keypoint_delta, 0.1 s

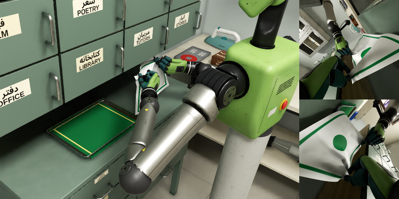R 87 642 1307, -77 -16 62, -62 -1 -78, 0, tips 15 38 125, 18 52 126, 6 45 63, -10 43 56, -22 41 51. L 10 644 1143, -62 -4 78, -78 7 -62, 0, tips 8 -47 121, 18 -52 124, 7 -45 63, -10 -43 56, -22 -42 51. Camera 1706, 4 55 83, 100 -8 0

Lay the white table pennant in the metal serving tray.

R481490457497520501497520500t501513496i501488496m500499501r499500500l501499501 L481498462493504492492504494t510489496i502514494m500500501r499500500l500500501
